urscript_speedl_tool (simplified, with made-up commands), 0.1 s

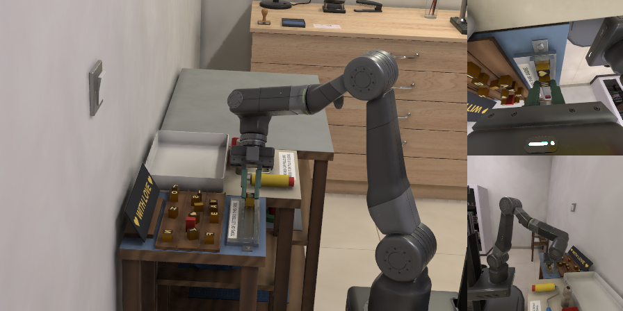R 79 862 1786, -3 81 -58, 100 0 -4, 21. Base. Camera 1711, 2 39 92, 100 -4 0

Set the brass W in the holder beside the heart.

speedl(in_tool([0.016, -0.002, 0.011, 0.00, 0.00, 0.00]), a=5)
rq_move(224)
set_base([0.000, 0.000, 0.00])
